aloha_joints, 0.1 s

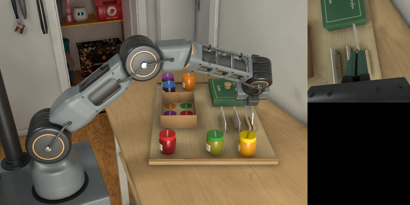R joints 9 47 63 45 64 86, 689 24 103, 28 59 -75, 91 -40 3, 2. Torso joints 398. Camera 77 -798 613, 29 84 -46, 94 -35 -4
[0.150, 0.822, 1.103, 0.777, 1.113, 1.507, 0.02, 0.398]

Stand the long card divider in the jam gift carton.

[0.111, 0.660, 1.330, 0.812, 1.005, 1.469, 0.00, 0.397]
